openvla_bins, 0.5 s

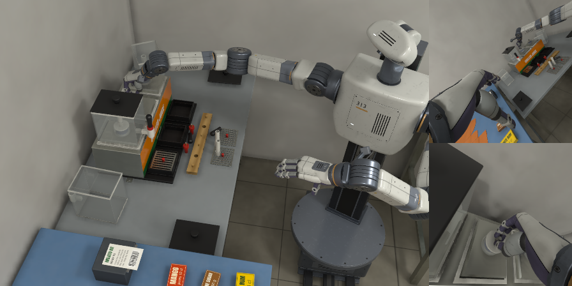R -335 -195 1954, -11 72 68, -91 -36 23, 3, tips 16 37 124, 24 56 125, 6 55 124, -10 43 56, -22 42 51. L 242 106 1367, -32 50 81, 79 60 -6, 96, tips 15 12 123, 21 -106 124, 4 -106 125, -13 -107 122, -28 -104 102. Base. Camera 1527, 1 -68 -73

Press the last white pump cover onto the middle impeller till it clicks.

128 119 119 128 128 128 0 127 123 130 128 130 129 128 131 129 128 127 129 128 127 129 128 128 128 128 128 128 255 128 128 128 128 128 128 128 128 128 128 128 128 128 128 128 128 128 128
